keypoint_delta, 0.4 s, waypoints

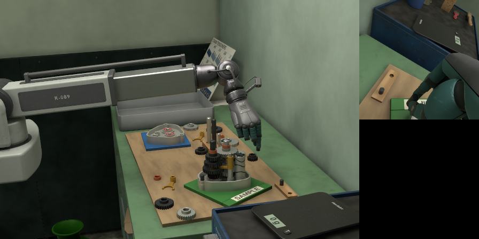R 208 544 1417, 20 98 7, 19 3 -98, 0, tips 15 41 122, 17 61 122, 7 34 74, -8 29 64, -17 31 56. Base. Camera 695, -1 31 95, 100 4 0

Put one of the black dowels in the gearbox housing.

R447497586496501506499501498t501516493i501485496m500499497r500500499l501500501 B500500500
